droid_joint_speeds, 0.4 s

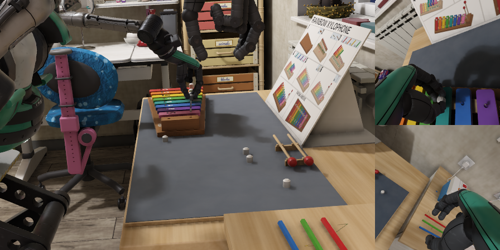R joints 126 71 -64 118 86 -97 46, 505 -261 299, 0 0 -100, 100 0 0, 36, tips 15 21 124, 24 73 125, 6 72 125, -10 40 66, -21 39 60. L joints 78 104 -61 128 61 -64 65, 486 434 72, 0 0 -100, -87 -49 0, 5, tips 15 -38 124, 24 -58 125, 6 -57 125, -10 -43 56, -22 -42 51. Torso joints 87. Camera 434 -939 403, 3 96 -29, 100 -4 -5

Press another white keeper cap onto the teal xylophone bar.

[0.00, -0.01, 0.00, -0.01, -0.01, 0.00, 0.00, 0.62, 0.000, 0.000, 0.000, 0.000, 0.000, 0.000, 0.000, 0.000, 0.000, 0.000, 0.000, 0.000, 0.000, 0.000, 0.000, -0.04, -0.02, -0.04, -0.01, -0.07, 0.05, 0.04, 1.00, 0.001, -0.009, -0.005, -0.001, 0.004, -0.002, -0.001, 0.006, -0.002, 0.000, 0.000, 0.000, 0.000, 0.000, 0.000, 0.000]
